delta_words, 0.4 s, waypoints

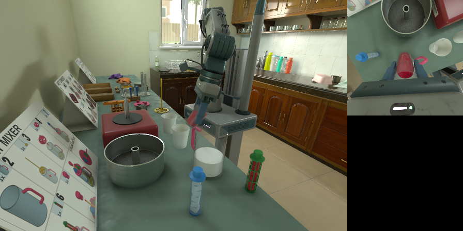R 81 229 554, -24 97 -2, -6 0 100, 48. Base. Camera 447, 1 38 93, 100 -1 0

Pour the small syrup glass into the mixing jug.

R left 3 down 12 tipnear 1 tipleft 18 close 6 B500500500
